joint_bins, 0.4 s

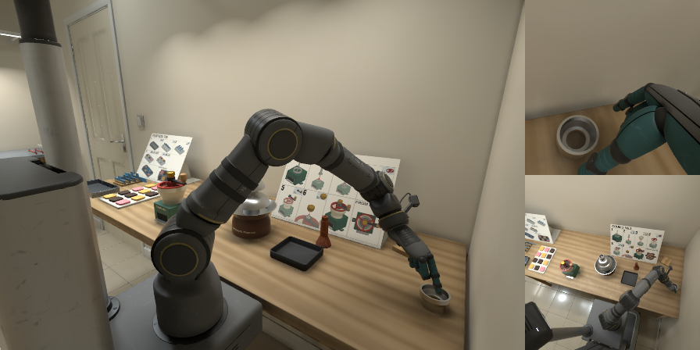R joints 48 33 20 91 -59 67 145, 399 -372 938, 22 -27 -94, -78 -63 0, 54, tips 13 -6 105, 13 84 105, 5 36 62. Torso joints 523. Base. Camera -211 -391 1301, 77 58 -26, 60 -80 -1

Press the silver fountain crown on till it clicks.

127 152 126 110 119 125 132 167 128 124 127 128 132 127 128 128 128 127 128 128 128
